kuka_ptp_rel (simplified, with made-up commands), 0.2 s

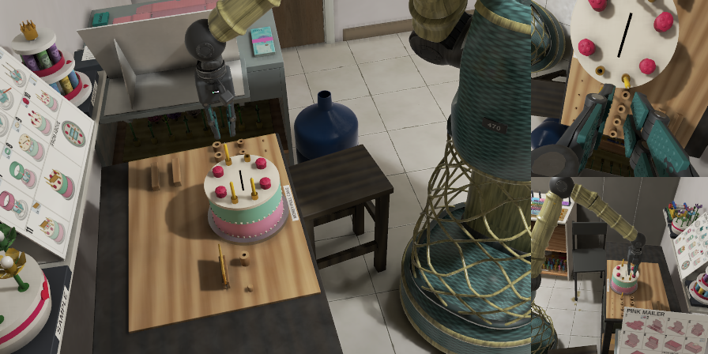R joints 153 -5 -37 109 25 -55 84, 623 -485 231, 0 0 -100, 75 -66 0, 23. Torso joints 523. Camera 1337 366 1104, -50 -52 -69, -64 76 -11

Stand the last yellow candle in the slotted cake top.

PTP_REL {A1 2.15, A2 0.06, A3 -1.36, A4 2.52, A5 -1.02, A6 0.32, A7 -1.49}
